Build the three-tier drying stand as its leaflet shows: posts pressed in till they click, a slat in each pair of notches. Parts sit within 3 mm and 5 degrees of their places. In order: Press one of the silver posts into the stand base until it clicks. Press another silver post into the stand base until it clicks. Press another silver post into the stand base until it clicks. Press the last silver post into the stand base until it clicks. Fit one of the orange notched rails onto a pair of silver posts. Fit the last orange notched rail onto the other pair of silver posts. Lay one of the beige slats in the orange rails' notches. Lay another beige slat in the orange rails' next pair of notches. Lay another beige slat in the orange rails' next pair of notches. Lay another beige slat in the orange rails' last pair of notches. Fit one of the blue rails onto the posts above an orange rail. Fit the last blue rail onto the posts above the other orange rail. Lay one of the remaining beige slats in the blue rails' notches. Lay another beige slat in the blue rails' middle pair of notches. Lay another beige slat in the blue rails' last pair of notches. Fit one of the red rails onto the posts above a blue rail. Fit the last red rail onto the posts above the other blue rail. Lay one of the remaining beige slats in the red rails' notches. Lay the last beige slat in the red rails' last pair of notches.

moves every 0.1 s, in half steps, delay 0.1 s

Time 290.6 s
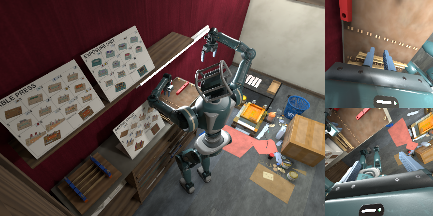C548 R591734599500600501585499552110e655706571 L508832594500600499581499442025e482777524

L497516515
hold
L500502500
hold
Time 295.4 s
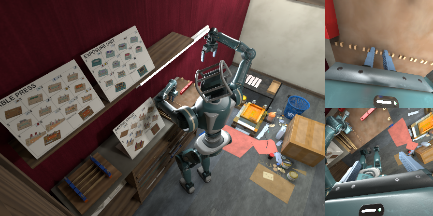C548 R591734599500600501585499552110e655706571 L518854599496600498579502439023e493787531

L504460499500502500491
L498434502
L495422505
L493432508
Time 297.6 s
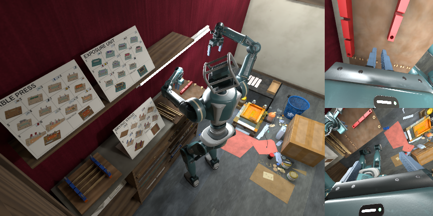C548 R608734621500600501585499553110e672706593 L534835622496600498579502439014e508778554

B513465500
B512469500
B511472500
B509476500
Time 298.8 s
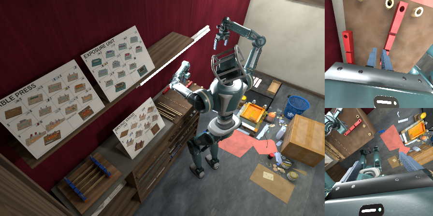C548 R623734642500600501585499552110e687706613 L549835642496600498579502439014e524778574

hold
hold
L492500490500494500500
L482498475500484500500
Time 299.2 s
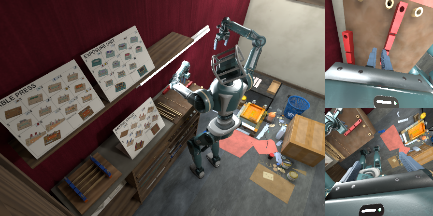C548 R624734642500600501585499552110e687706613 L549835642496600498579502439014e524778574

L468498456502472500500
L458498439502462500500
L447496423502452500500
L441496414502446500500
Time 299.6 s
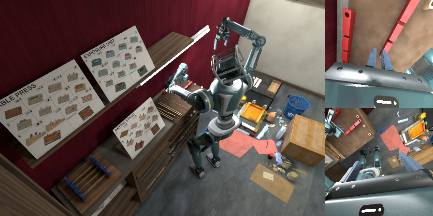C548 R624734642500600501585500552110e687707613 L542835632496600499591503458014e515778567

L435496407502442500500
L434496404502440500500
L435494406500442498500
L435496406500442498500
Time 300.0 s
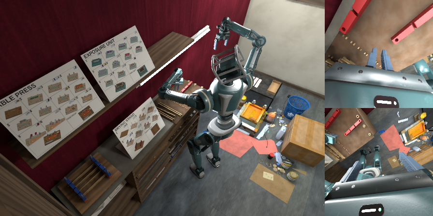C548 R624734642500600501585500552110e687707613 L529834612497600500600503499014e500779548

L438496409500442498500
L438496409500442500500
L438496413500442500500
L440496412502442498500
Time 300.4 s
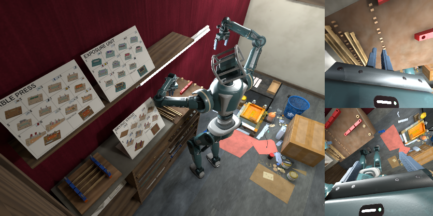C548 R624734642500600501585500552110e687707613 L516833593498600500591502541014e492778526

L438496411500442498500
L436496409500444498500
L447498423500450498500
L464498444500460500500
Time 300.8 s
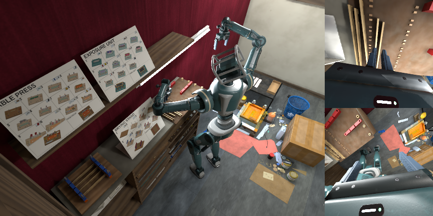C548 R624734642500600501585500552110e687707613 L503832574500600500567500575014e490776503

L474500463500474500500
L482504473
L491504486498496500500
hold
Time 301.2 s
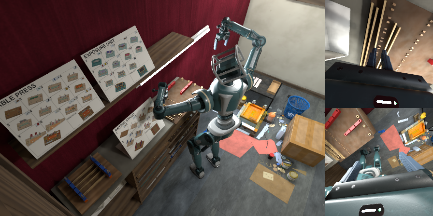C548 R624734642500600501585500552110e687707613 L498832567500600500554499584014e492774492

L500500500
hold
hold
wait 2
L498488498
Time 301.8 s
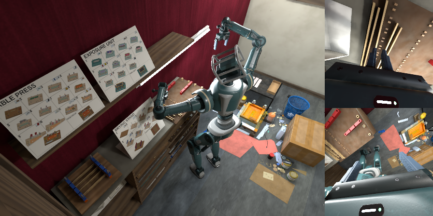C548 R624734642500600501585499552110e687706613 L498832566500600500553500585014e492774492

L497480497500502500497
L497494495
L498514492500502500500
L499516494
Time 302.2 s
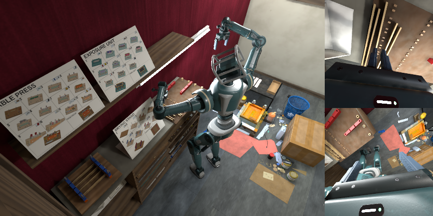C548 R624734642500600501585499552110e687706613 L497830566500600500554500584011e492773491

hold
hold
hold
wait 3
L498516500
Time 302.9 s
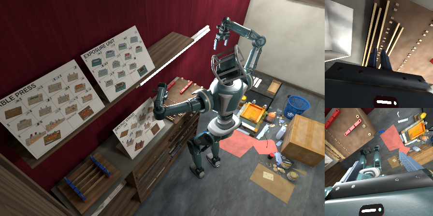C548 R624734642500600501585499552110e687706613 L497832565500600500555500584011e492774491

L498534500
L500556498
L500568500
L500568500
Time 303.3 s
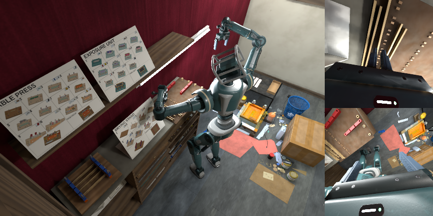C548 R624734642500600501585499552110e687706613 L497840565500600500555500584011e492775491

L500558500e498506511
L500540500e499504504
L498522500e499502506
L500512500e500504502
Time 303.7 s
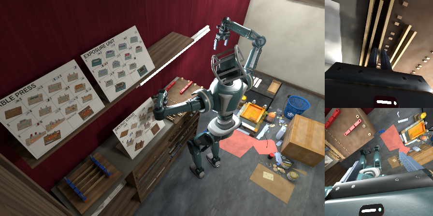C548 R624734642500600501585500552110e687707613 L497851565500600500555500584011e492777493

hold
hold
L500500500500500500488
hold
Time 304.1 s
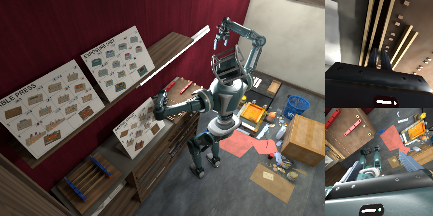C548 R624734642500600501585499552110e687706613 L497852565500600500555500584011e492778493

hold
hold
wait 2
L500484498
L502466498
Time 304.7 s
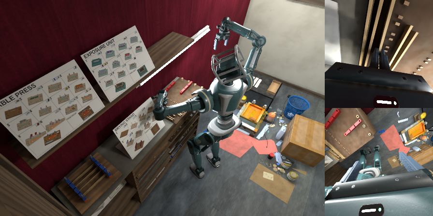C548 R624734642500600501585499552110e687706613 L497852565500600500555500584004e492778493

L505448495
L509438492
L519428482500496500500
L531422473498494500500
